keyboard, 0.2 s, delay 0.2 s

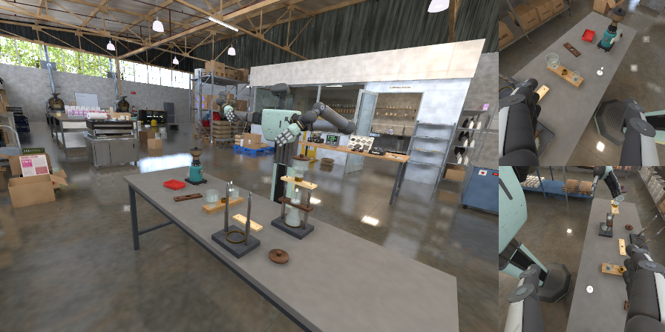R -92 73 1687, 66 59 -46, -51 -10 -86, 126, tips 0 -75 145, 23 74 147, 0 74 147, -23 74 147. L 207 169 1338, -71 68 20, 24 -3 97, 126, tips 0 76 145, 23 -74 147, 0 -74 147, -23 -74 147. Base. Camera 640, 2 25 97, 100 -7 0

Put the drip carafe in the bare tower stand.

B 0 -39 0.0
